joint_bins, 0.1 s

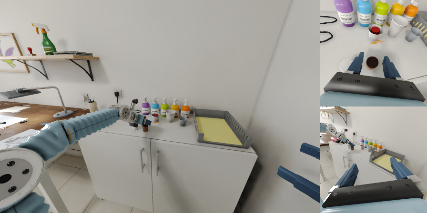R joints 6 -44 -14 126 56 54 74, 326 -273 174, 82 57 -7, 56 -76 34, 94. L joints 32 7 40 95 -16 31 169, 616 235 65, 76 -23 -61, -29 -96 0, 56. Torso joints 254. Camera 62 19 397, 91 19 -36, 21 -98 0

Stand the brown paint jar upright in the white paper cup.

128 128 128 128 128 128 128 255 128 128 128 128 128 128 128 152 128
